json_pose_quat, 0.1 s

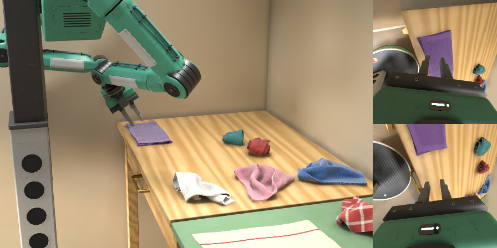R 248 29 269, 51 -2 -86, 86 -6 51, 27. L 264 312 241, 48 2 -88, 83 -34 44, 27. Base. Camera -91 -1847 846, 26 92 -30, 96 -27 0
{"right": {"position": [0.248, 0.029, 0.269], "rotation": [0.188, 0.704, 0.660, 0.184], "gripper": 0.027}, "left": {"position": [0.264, 0.312, 0.241], "rotation": [0.131, 0.793, 0.557, 0.207], "gripper": 0.027}, "base": [0.000, 0.000, 0.000]}

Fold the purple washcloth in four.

{"right": {"position": [0.252, -0.006, 0.282], "rotation": [0.166, 0.719, 0.655, 0.166], "gripper": 0.030}, "left": {"position": [0.272, 0.296, 0.243], "rotation": [0.090, 0.831, 0.515, 0.189]}}
